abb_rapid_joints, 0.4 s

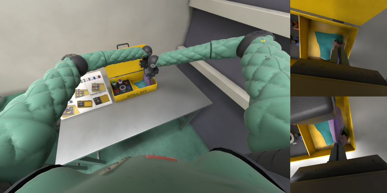R joints 92 36 -114 102 -107 58 -125, 814 -114 151, 25 8 -97, 29 -96 0, 4. L joints 80 12 -94 71 -107 78 79, 921 -82 155, 15 4 -99, 29 -96 0, 7. Torso joints 803. Base. Head -5 52. Camera 144 -11 754, 61 -5 -79, -9 -100 0
T_ROB_R: MoveAbsJ [92.0,36.1,-113.8,101.8,-107.1,58.1,-124.8], vmax, fine, tool0;
T_ROB_R: g_MoveTo 3.7;
T_ROB_L: MoveAbsJ [79.8,12.1,-94.1,71.2,-107.1,78.4,78.7], vmax, fine, tool0;
T_ROB_L: g_MoveTo 6.9;
Set_torso [802.7];
Set_base [0.0,0.0,0.0];
Set_head [-5.2,51.8];

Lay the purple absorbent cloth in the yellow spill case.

T_ROB_R: MoveAbsJ [90.1,32.4,-113.5,101.7,-109.6,58.5,-120.0], vmax, fine, tool0;
T_ROB_R: g_MoveTo 5.3;
T_ROB_L: MoveAbsJ [78.8,16.9,-94.8,76.0,-108.5,77.2,79.4], vmax, fine, tool0;
Set_base [0.0,-0.1,-0.1];
